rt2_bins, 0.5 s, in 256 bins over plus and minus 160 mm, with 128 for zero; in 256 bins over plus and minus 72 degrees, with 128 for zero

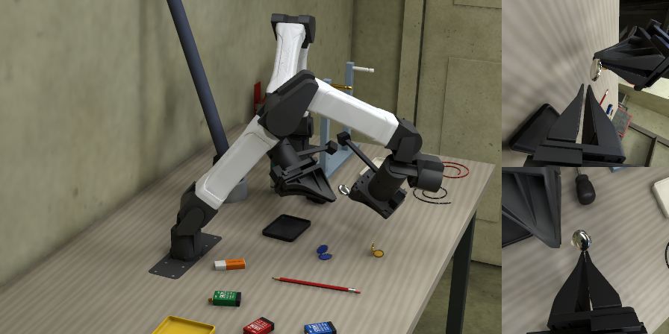R 322 -20 922, -43 46 -78, 33 88 34, 3. L 280 -39 918, 73 -34 -59, 44 -42 79, 6. Camera 832 -1630 1686, -39 84 -39, 90 43 0

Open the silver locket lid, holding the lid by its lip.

0 127 128 128 128 128 128 255 131 129 130 128 126 129 234
